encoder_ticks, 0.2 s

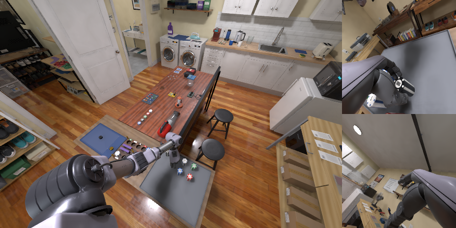R joints -52 32 129 -120 -32 141, 317 -250 429, 88 0 -47, 47 0 88, 96, tips 15 -12 123, 26 105 124, 5 106 125, -16 106 122, -40 102 103. L joints 15 17 58 49 -95 -122, 373 339 65, 0 0 -100, 34 94 0, 47, tips 15 -16 124, 23 -78 125, 5 -78 126, -11 -40 66, -27 -38 59. Torso joints 787. Base. Head 59 48. Camera 200 68 998, 34 57 -75, 86 -51 0
1457,2407,3516,680,1683,3656,96,15,-12,123,26,105,124,5,106,125,-16,106,122,-40,102,103,2221,2246,2711,2609,972,655,47,15,-16,124,23,-78,125,5,-78,126,-11,-40,66,-27,-38,59,787,0,0,2048,2722,2596

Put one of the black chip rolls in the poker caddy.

1457,2408,3516,680,1683,3656,96,15,-12,123,26,105,124,5,106,125,-16,106,122,-40,102,103,2221,2245,2712,2608,972,655,42,15,-20,124,23,-74,125,5,-74,126,-12,-40,66,-27,-38,60,787,0,0,2048,2720,2596
